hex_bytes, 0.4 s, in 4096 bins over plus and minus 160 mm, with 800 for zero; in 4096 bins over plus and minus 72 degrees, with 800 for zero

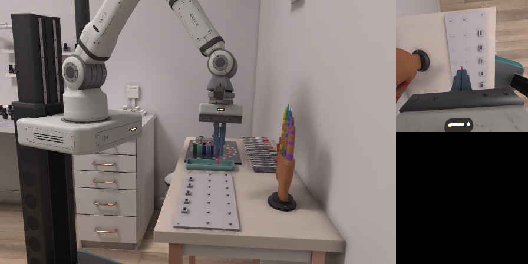R 62 240 847, -2 98 -19, -100 -1 5, 1. Base. Camera 361, 1 22 98, 100 -3 0

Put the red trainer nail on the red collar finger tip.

5E84A15127FE94680BFF0800800800
